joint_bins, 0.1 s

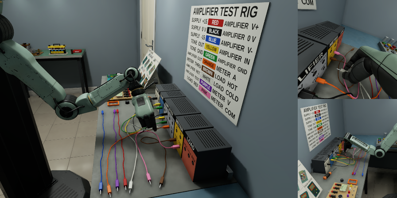R joints -41 26 95 -39 -104 86, 619 296 84, 24 18 -95, 58 -82 -1, 0, tips 20 41 148, 23 66 151, 8 54 76, -14 52 67. Torso joints 571. Base. Camera 944 -334 576, -44 78 -44, 87 49 1

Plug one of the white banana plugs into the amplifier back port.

128 131 118 129 133 133 0 128 128 128 128 128 128 128 128 128 128 128 128 128 128 128 128
